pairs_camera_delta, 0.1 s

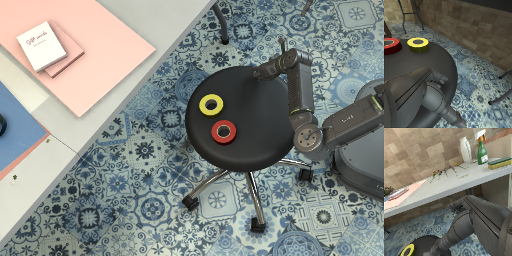R 324 -394 1786, -68 67 30, -50 -73 47, 81, tips 13 -10 103, 18 89 104, 3 90 105, -11 90 102, -24 88 86. L 258 -230 1987, 3 -31 95, 83 -52 -20, 81, tips 13 11 103, 18 -89 104, 3 -90 105, -11 -84 104, -24 -88 86. Camera 2308, -10 -43 -90

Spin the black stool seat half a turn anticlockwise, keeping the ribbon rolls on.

R: position x=-1 y=+0 z=+1 rotation rx=+0.0 ry=+0.0 rz=-0.1 | L: position x=-35 y=-3 z=+16 rotation rx=-1.2 ry=-1.6 rz=-1.1 thumb thumb_x=+0 thumb_y=+0 thumb_z=+0 middle middle_x=+0 middle_y=+0 middle_z=+0 ring ring_x=-11 ring_y=-19 ring_z=-7
